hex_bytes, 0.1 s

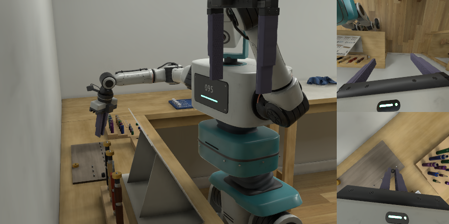R -328 563 1705, -22 96 15, 56 0 83, 14. L 116 126 660, 0 100 0, 42 0 -91, 128. Base. Camera 635, -1 27 96, 100 2 0

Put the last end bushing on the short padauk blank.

75673C76581580B7B0FF4800800800800800800000800800800
